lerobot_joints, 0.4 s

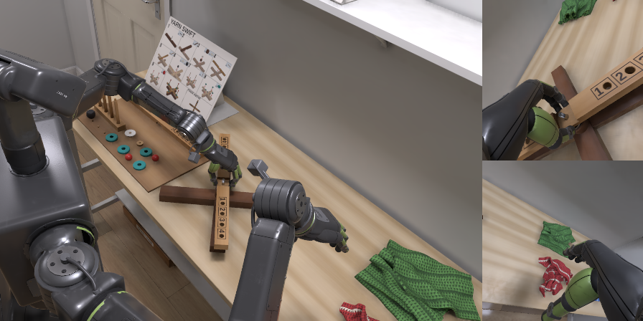R joints 88 66 -51 112 -103 98 -140, 459 -316 366, 0 0 -100, 100 0 0, 96, tips 15 -12 123, 21 106 124, 4 106 125, -13 107 122, -28 104 102. L joints 80 48 -96 105 57 -48 41, 514 142 87, -1 -2 -100, -88 48 0, 32, tips 16 -24 124, 24 -71 125, 6 -70 125, -10 -43 56, -22 -42 51. Torso joints 427. Base. Camera 74 -659 1023, 39 63 -67, 89 -45 9
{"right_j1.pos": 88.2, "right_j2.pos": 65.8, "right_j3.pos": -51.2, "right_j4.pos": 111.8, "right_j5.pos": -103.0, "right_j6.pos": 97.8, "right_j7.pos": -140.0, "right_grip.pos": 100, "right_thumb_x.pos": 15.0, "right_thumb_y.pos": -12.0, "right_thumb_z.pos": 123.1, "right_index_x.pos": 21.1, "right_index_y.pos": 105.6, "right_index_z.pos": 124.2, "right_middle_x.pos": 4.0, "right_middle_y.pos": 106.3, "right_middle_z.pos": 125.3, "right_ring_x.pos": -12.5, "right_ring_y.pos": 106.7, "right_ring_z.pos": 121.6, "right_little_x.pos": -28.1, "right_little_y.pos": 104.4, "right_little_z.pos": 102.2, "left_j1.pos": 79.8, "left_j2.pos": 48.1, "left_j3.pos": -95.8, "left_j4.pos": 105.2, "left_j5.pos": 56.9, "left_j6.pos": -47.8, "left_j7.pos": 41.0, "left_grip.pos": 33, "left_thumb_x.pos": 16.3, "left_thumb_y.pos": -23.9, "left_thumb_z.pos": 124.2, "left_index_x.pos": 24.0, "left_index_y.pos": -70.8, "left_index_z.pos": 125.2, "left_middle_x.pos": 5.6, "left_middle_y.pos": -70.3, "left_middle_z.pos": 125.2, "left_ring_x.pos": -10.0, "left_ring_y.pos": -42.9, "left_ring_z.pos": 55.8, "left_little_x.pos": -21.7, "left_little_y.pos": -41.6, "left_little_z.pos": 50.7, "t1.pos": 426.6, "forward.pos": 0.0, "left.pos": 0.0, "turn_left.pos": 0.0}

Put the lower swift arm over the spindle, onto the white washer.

{"right_j1.pos": 88.1, "right_j2.pos": 65.8, "right_j3.pos": -51.3, "right_j4.pos": 111.9, "right_j5.pos": -103.0, "right_j6.pos": 97.7, "right_j7.pos": -140.0, "right_grip.pos": 100, "right_thumb_x.pos": 14.9, "right_thumb_y.pos": -12.0, "right_thumb_z.pos": 123.1, "right_index_x.pos": 21.1, "right_index_y.pos": 105.6, "right_index_z.pos": 124.3, "right_middle_x.pos": 3.9, "right_middle_y.pos": 106.3, "right_middle_z.pos": 125.3, "right_ring_x.pos": -12.6, "right_ring_y.pos": 106.7, "right_ring_z.pos": 121.6, "right_little_x.pos": -28.2, "right_little_y.pos": 104.3, "right_little_z.pos": 102.2, "left_j1.pos": 78.6, "left_j2.pos": 47.8, "left_j3.pos": -96.0, "left_j4.pos": 104.5, "left_j5.pos": 55.7, "left_j6.pos": -46.9, "left_j7.pos": 41.3, "left_grip.pos": 18, "left_thumb_x.pos": 20.2, "left_thumb_y.pos": -60.2, "left_thumb_z.pos": 110.1, "left_index_x.pos": 21.6, "left_index_y.pos": -52.1, "left_index_z.pos": 120.1, "left_middle_x.pos": 5.4, "left_middle_y.pos": -53.5, "left_middle_z.pos": 118.3, "left_ring_x.pos": -10.3, "left_ring_y.pos": -42.3, "left_ring_z.pos": 56.0, "left_little_x.pos": -21.0, "left_little_y.pos": -40.8, "left_little_z.pos": 51.2, "t1.pos": 426.9, "forward.pos": 0.0, "left.pos": -0.1, "turn_left.pos": 0.0}
